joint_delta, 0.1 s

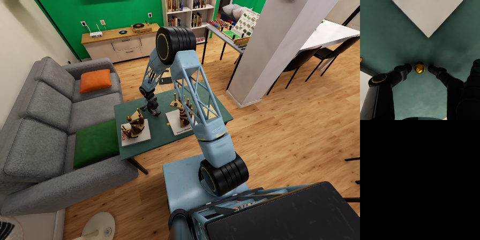R joints -10 50 15 100 -20 32 -5, 697 245 784, 0 1 -100, 75 67 1, 40, tips 0 -33 176, 30 125 157, 0 31 178, -30 125 157. Torso joints 500. Base. Camera 9 185 1639, 54 -14 -83, -25 -97 0

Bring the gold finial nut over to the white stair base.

R496501497497499505502499t500500500i500500500m500500500r500499501 B500500500
